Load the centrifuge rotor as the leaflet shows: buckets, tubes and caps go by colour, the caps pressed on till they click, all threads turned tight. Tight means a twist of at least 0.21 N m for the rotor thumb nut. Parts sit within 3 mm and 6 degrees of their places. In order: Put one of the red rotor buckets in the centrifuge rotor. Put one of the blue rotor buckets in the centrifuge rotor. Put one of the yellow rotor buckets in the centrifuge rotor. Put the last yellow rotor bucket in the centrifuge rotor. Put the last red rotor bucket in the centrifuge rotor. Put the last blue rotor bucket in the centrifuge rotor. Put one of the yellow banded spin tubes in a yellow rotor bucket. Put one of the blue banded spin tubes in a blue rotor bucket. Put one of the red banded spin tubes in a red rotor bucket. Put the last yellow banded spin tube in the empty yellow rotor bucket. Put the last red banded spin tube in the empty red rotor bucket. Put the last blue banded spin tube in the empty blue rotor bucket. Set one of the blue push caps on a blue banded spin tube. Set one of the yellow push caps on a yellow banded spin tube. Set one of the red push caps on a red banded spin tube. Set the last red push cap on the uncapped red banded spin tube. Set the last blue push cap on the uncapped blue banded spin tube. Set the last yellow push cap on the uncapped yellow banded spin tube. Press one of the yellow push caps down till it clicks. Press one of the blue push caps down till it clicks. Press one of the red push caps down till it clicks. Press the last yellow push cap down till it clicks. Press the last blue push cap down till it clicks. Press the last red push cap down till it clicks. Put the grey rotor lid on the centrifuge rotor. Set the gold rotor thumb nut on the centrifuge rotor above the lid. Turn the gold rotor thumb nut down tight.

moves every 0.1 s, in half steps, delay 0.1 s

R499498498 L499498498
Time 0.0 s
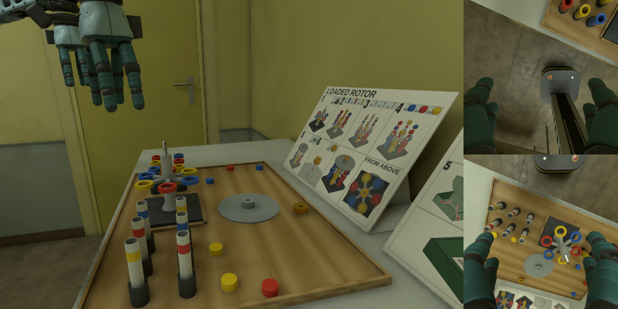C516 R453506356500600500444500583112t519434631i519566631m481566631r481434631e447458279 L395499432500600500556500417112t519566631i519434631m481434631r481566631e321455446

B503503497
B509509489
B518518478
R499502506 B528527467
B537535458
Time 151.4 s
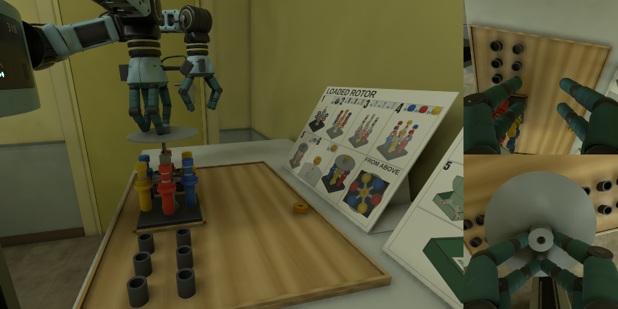C516 R458523383500600500496500400023t518481630i519520631m481506626r481494627e451465307 L476518440500600500594500534044t518530631i519470631m481470631r481530631e413456484

R496500498
hold
hold
R497502500
R498506501499500498500
R497510502497500500500
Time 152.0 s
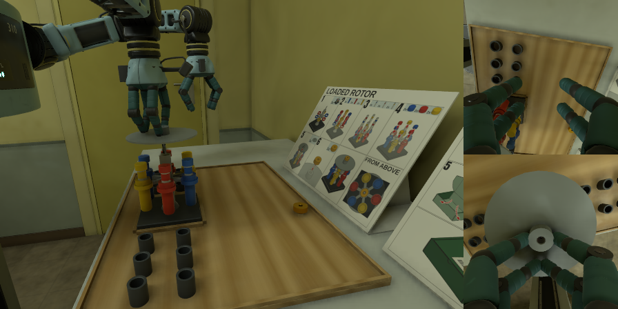C516 R458523383500600500496500400023t518481630i519520631m481506626r481494627e451466307 L476518440500600500594500534044t518530631i519470631m481470631r481530631e413455484

R498512501
R497514500
R497514500499500498500t500515495i500476490r500508496
R497514500
R497514500
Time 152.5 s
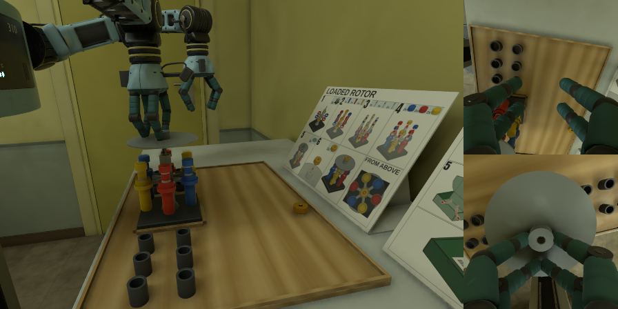C516 R458526384500600499496499400023t518481630i519520631m481506626r481494627e451467308 L476518440500600500594500534044t518530631i519470631m481470631r481530631e413455484

R497514500
R497514500
R497514500
R497514500
R497514500
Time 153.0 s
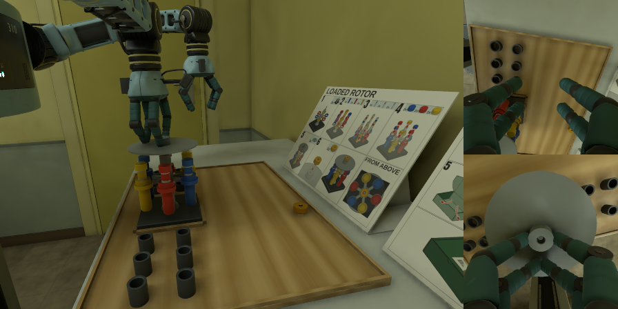C516 R458529384500600498496498400023t518481630i519520631m481506626r481494626e452468308 L476518440500600500594500534044t518530631i519470631m481470631r481530631e413455484

R499514498
R499514498
R499514498
R497512500
R497512500
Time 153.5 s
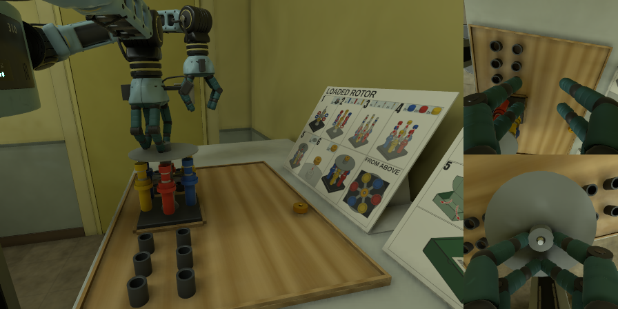C516 R458532383500600498496498400023t518481630i519520631m481506626r481494626e452469308 L476518440500600500594500534044t518530631i519470631m481470631r481530631e413455484

R497510500
hold
hold
R499498498
hold
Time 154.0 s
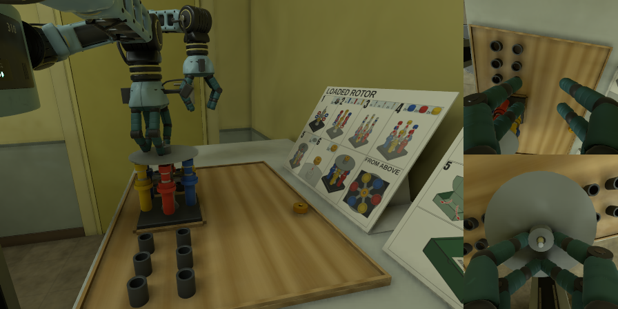C516 R458533384501600499496499400023t518481630i519520631m481506626r481494626e452470308 L476518440500600500594500534044t518530631i519470631m481470631r481530631e413455484

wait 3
R497500500
Rt500508498i500487496m500496498r500504498
R497500500500502500500t500500499i500499500m500501500r500501500
R498500501500504500500t500498500i500502500m500502500r500498500
Rt500496500i500504500m500504500r500496500
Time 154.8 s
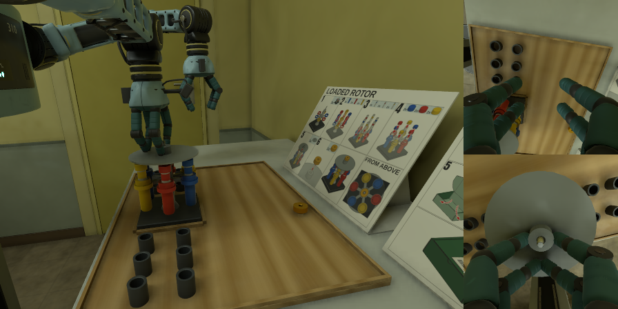C516 R458533383501600499496499400024t518481631i519521631m481507626r481494627e452470308 L476518440500600500594500534044t518530631i519470631m481470631r481530631e413455484

R498490501500504500500t500493501i500507500m500511502r500487502
R497474500t500492500i500507499m500514503r500485503
R506460501501510502500t500494501i500503500m500514504r500485504
R521452502501522504500t500499500m500510503
R544458505502542509500m500506502r500494502
